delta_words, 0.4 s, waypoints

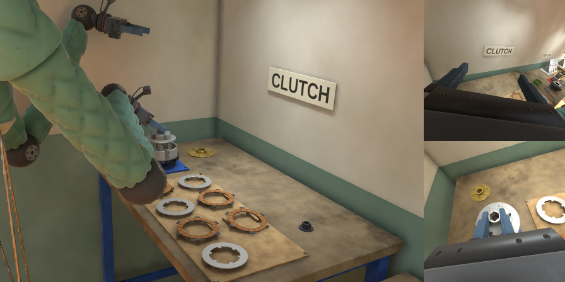R -166 447 1491, 69 61 39, 49 0 -87, 23. L -234 119 1561, 98 18 -6, -6 -2 -100, 110. Camera 1416, 1 31 95, 100 -4 0

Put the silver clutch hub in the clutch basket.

R left 2 down 32 away 11 tipaway 0 close 23 L right 1 up 1 near 2 tipaway 0
